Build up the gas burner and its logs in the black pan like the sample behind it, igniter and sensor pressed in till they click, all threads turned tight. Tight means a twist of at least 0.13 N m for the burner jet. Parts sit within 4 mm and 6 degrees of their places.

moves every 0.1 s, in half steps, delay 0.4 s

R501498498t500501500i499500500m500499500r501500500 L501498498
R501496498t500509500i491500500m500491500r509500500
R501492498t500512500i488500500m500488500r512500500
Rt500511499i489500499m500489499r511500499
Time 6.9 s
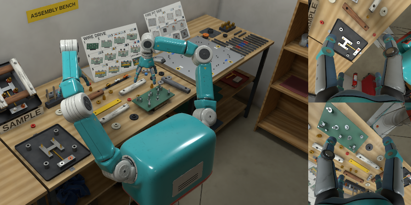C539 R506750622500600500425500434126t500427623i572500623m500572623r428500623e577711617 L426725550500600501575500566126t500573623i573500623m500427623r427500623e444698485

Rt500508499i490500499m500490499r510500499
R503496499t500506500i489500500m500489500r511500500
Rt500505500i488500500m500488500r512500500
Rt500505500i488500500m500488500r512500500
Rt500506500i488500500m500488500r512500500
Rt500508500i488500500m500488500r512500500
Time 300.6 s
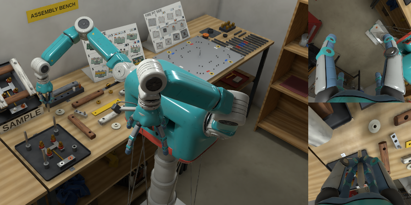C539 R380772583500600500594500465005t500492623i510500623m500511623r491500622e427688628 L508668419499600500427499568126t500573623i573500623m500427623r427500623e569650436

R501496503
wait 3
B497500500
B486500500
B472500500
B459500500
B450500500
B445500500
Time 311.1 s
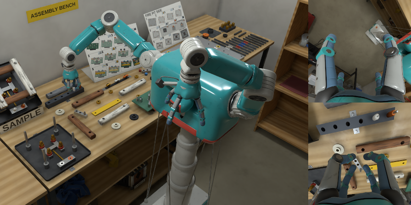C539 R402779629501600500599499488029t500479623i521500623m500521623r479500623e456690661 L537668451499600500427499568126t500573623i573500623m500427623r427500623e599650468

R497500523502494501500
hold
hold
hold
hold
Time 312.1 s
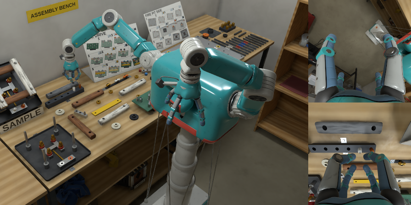C539 R397782652500600501600500504029t500479623i521500623m500521623r479500623e458689662 L537668451499600500427499568126t500573623i573500623m500427623r427500623e599650468

R502512501
R504530502
R504548502
R502558501
R502552501
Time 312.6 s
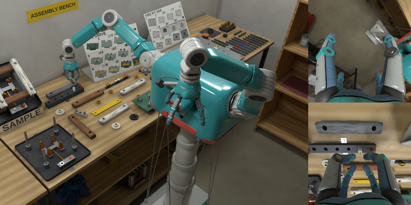C539 R397782652500600501600500504029t500479623i521500623m500521623r479500623e458689662 L537668451499600500427499568126t500573623i573500623m500427623r427500623e599650468

R502538501
R502528501
R502520501
R502510501
hold
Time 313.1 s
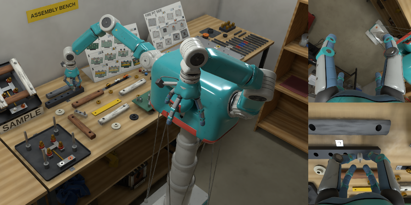C539 R398795652500600501600500504029t500479623i521500623m500521623r479500623e454697662 L537668451499600500427499568126t500573623i573500623m500427623r427500623e599650468

hold
hold
hold
R499498502
hold
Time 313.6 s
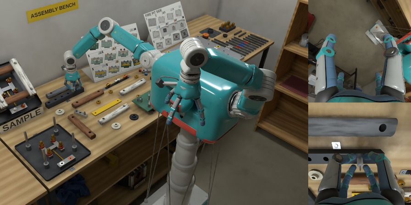C539 R398800652500600501600500504029t500479623i521500623m500521623r479500623e453700662 L537668451499600500427499568126t500573623i573500623m500427623r427500623e599650468

hold
hold
Rt500505500i496500500m500495500r504500500
hold
Rt500505500i496500500m500494500r505500500
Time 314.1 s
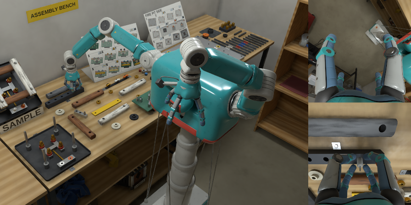C539 R398800652500600501600500504029t500479623i521500623m500521623r479500623e453700662 L537668451499600500427499568126t500573623i573500623m500427623r427500623e599650468

Rt500505500i496500500m500494500r505500500
Rt500505500i496500500m500494500r505500500
Rt500505500i496500500m500494499r505500500
Rt500505500i495500500m500494499r505500500
Rt500500499i495500500m500499499r505500500
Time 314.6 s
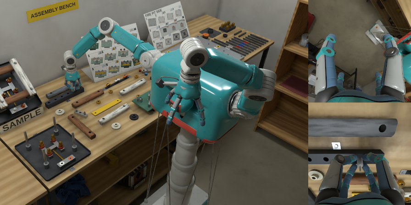C539 R398800652500600501600500504020t500483623i518500623m500517623r483500623e453700662 L537668451499600500427499568126t500573623i573500623m500427623r427500623e599650468

Rt500500499i495500500r505500500
Rt500516491i480500488m500478486r520500487
Rt500529479i465500468m500462467r535500467
Rt500535468i458500449m500456449r542500448
R501486503i459500451r541500450
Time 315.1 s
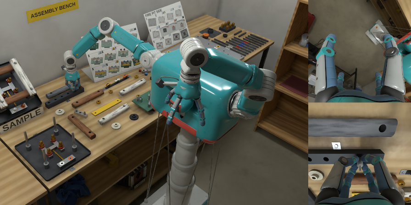C539 R398800652500600501600500504011t500488624i513500624m500512624r488500624e453700662 L537668451499600500427499568126t500573623i573500623m500427623r427500623e599650468

R502468501i459500452m500457450r541500451
R500446500t500533469
R500428500
R505424483498496499500
R513432451498486499500
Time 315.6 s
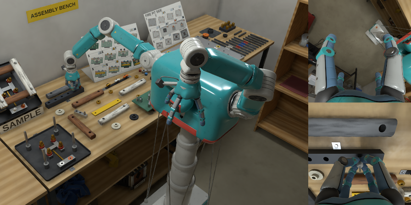C539 R398799653500600501600500504006t500491622i511500622m500510622r491500622e453700662 L537668451499600500427500568126t500573623i573500623m500427623r427500623e599650468

R523450423500476500500
R527464403500468500500
R530474393498464499500
R532482387498464499500
R533486386500464500500
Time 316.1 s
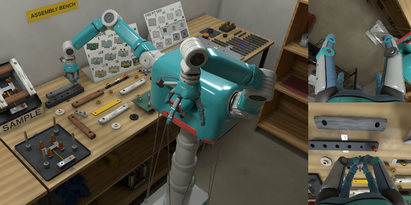C539 R399782647500600500600500509006t500491622i511500622m500510622r491500622e458689662 L537668451499600500427500568126t500573623i573500623m500427623r427500623e599650468

R530486387500464500500
R530486387498464499500
R532488387498464499500e459556473
R531488394500466500500
R527488403500470500500
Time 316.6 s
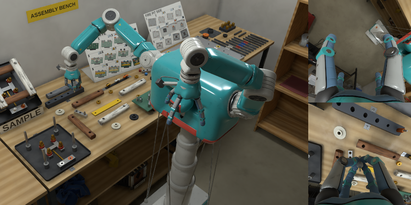C539 R407775618500600500591500541006t500491622i511500622m500510622r491500622e456689661 L537668451499600500427500568126t500573623i573500623m500427623r427500623e599650468

R522492425498476499500
R514494447498484499500
R509494469500490500500
R505496489
R503498499t500533470m500457451r541500450
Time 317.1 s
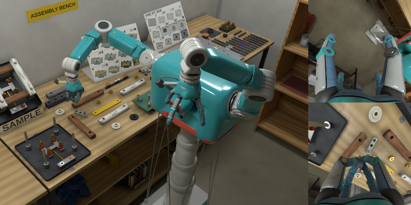C539 R415772588500600500573500568006t500491622i511500622m500510622r491500622e445704653 L537668451499600500427499568126t500573623i573500623m500427623r427500623e599650468

hold
hold
hold
hold
R501498503
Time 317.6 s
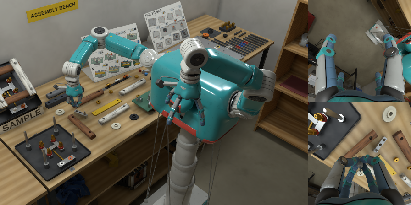C539 R417772580500600500567500574006t500491622i511500622m500510622r491500622e442709648 L537668451499600500427499568126t500573623i573500623m500427623r427500623e599650468

hold
hold
hold
B504500500
B517500501
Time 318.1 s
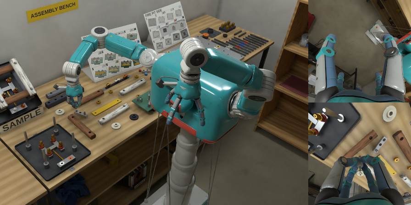C539 R417772580500600500567500574006t500491622i511500622m500510622r491500622e442709648 L537668451499600500427499568126t500573623i573500623m500427623r427500623e599650468

B530500501
B535500502
Rt500533471i459500451 B532500503
B520500503
hold
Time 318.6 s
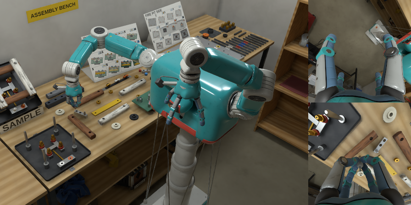C539 R416771579500600499567501574006t500491622i511500622m500510622r491500622e440709646 L536667450499600499427499568126t500573623i573500623m500427623r427500623e596650466

hold
R505496504
hold
hold
hold
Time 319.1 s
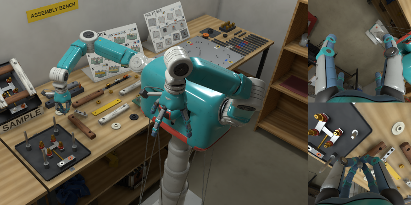C539 R406772567500600500567500575006t500491622i511500622m500510622r491500622e431709636 L526668439499600500426500568126t500573623i573500623m500427623r427500623e588650457

hold
hold
hold
R499498497
R503496484500494500500
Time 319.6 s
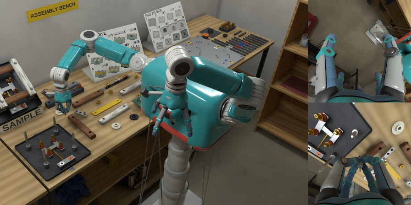C539 R406772568500600500567500575006t500491622i511500622m500510622r491500622e431709636 L526668439499600500427500568126t500573623i573500623m500427623r427500623e588650456

R506496466500486500500
R508498438500476500500
R508500416500468500500
R511500400500460500500
R513500390500456500500
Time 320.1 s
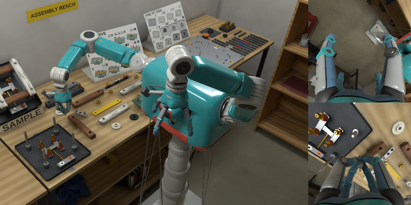C539 R406772566500600500565500576006t500491622i511500622m500510622r491500622e430710634 L527668439499600500427500568126t500573623i573500623m500427623r427500623e588650456

R513504386499456502500
R511510385499456502500t500532472i459500450m500457452r541500449
R512520387500456500500
R513532396498460499500
R511548415498466499500
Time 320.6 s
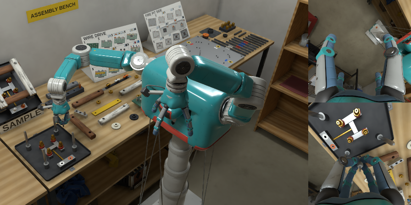C539 R409772542500600500538500593006t500491622i511500622m500510622r491500622e423721614 L526668439499600500427500568126t500573623i573500623m500427623r427500623e588650456

R507556440499476502500
R504550467499486502500
R503538488
R503520499
hold
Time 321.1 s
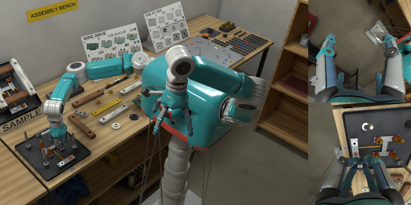C539 R412780513501600500500500600006t500491622i510500622m500510622r491500622e423729585 L527668439499600500427499568126t500573623i573500623m500427623r427500623e588650457

hold
hold
R503512503498500504500
R503524503498500505500
R504526502
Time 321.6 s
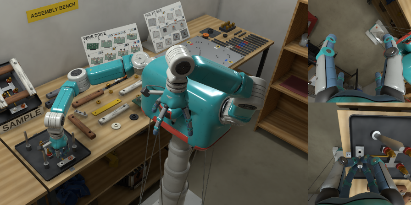C539 R412790508500600500494500600006t500491622i510500622m500510622r491500622e425733580 L526668439499600500427500568126t500573623i573500623m500427623r427500623e588650457

R504524500
R501520503
R501514503
R502512501
R502512501
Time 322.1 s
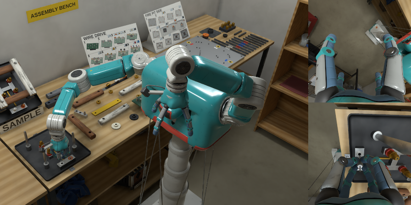C539 R413794508498600499494501600006t500491622i510500622m500510622r491500622e426735580 L526668439499600500427500568126t500573623i573500623m500427623r427500623e588650456

R502510501
R502510501
R502506501
hold
hold
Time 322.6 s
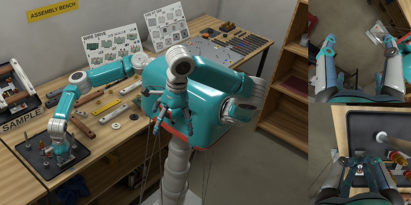C539 R413799508498600499494501600006t500491622i510500622m500510622r491500622e426737580 L526668439499600500427499568126t500573623i573500623m500427623r427500623e588650456

hold
R502510501
R502518501
R502526501502498501500
R502534501t500533469i459500453m500457451r541500452
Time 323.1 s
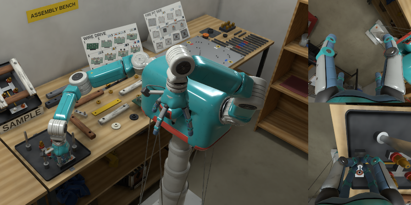C539 R413800508498600499494501600006t500491622i511500622m500510622r491500622e427738580 L527668439499600500427499568126t500573623i573500623m500427623r427500623e588650456

hold
R502532501501500498500
hold
hold
R502522501
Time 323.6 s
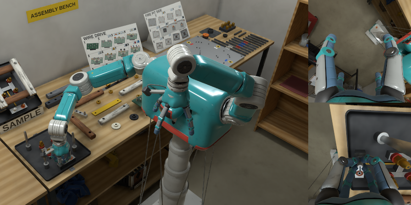C539 R413801508496600499493501600006t500491622i510500622m500510622r491500622e427738579 L527668440499600500427499568126t500573623i573500623m500427623r427500623e588650456

R502510501
R502500501
R502492501
R502492501
R502492501
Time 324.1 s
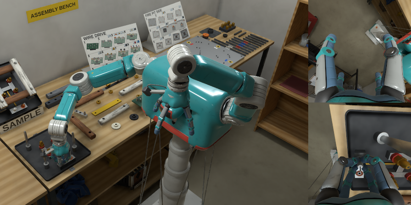C539 R413801508496600499493501600006t500491622i511500622m500510622r491500622e427738579 L527668440499600500427499568126t500573623i573500623m500427623r427500623e588650456

hold
hold
Rt500519487i473500480m500472479r527500479
Rt500499500i499500500m500499500r501500500
Rt500499500i501500500m500501500r499500500
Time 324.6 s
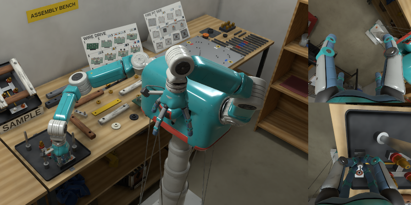C539 R412801508497600500493500600006t500491622i511500622m500510622r491500622e427738580 L526668439499600500427500568126t500573623i573500623m500427623r427500623e588650457

Rt500498500i502500500m500502500r498500500
Rt500498499i502500499m500502499r498500499
Rt500492499i507500499m500507499r492500499
Rt500492501i508500500m500509500r491500500
Rt500494501i506500500m500507500
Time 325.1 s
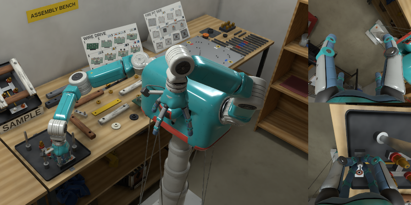C539 R413800508497600499493500600011t500488623i513500623m500512623r489500623e426738580 L526668439499600500427500568126t500573623i573500623m500427623r427500623e588650457

Ri503500501
Rm500501500
R502486501t500499500
R502468501
R502442501
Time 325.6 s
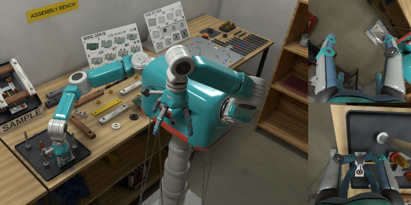C539 R413800508497600499493500600027t500480623i520500623m500521623r481500623e426738580 L526668439499600500427499568126t500573623i573500623m500427623r427500623e588650457

R501420503
R499406517500504500500
R498400539500512500500
R497416571500522500500
R495454601499530497500
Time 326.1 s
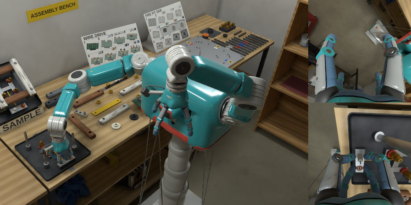C539 R413793508497600499493500600029t500479623i521500623m500522623r479500623e425734580 L526668439499600500427499568126t500573623i573500623m500427623r427500623e588650456

R494482618499534497500
R494492624500536500500
R496496623500538500500
R497498621499538497500
R494498624501536498500
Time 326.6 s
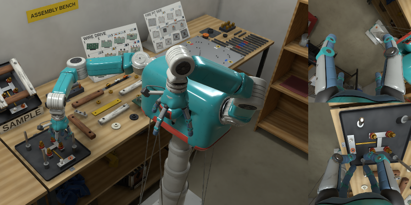C539 R412772523497600499509501600029t500479623i521500623m500522623r479500623e421724595 L527668439499600500427499568126t500573623i573500623m500427623r427500623e588650456

R494498622501536498500
R494498622500536500500
R494496622500536500500
R494496622498536499500
R494496622499536497500
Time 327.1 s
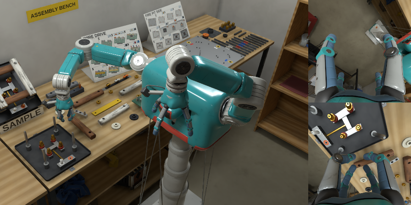C539 R410772557498600500543501590029t500479623i521500623m500522623r479500623e427714628 L526668439499600500427499568126t500573623i573500623m500427623r427500623e588650456

R494496622501536498500
R494496624500536500500
R494496624500536500500
R494496624500538500500e546458509
R494498622501538498500
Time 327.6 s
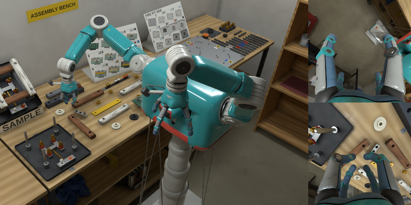C539 R409772591499600499571501570029t500479623i521500623m500522623r479500623e444690648 L527668439499600500427500568126t500573623i573500623m500427623r427500623e588650457

R494498622501536498500
R496498623500536500500
R496500623502536501500
R496510614503534499500
R497528597501528498500
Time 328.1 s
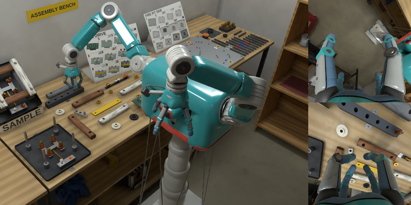C539 R407772625499600499592501540029t500479623i521500623m500522623r479500623e459674651 L527668439499600500427500568126t500573623i573500623m500427623r427500623e588650456

R496540568500520500500
R497542536500510500500
R501530513500504500500
hold
hold
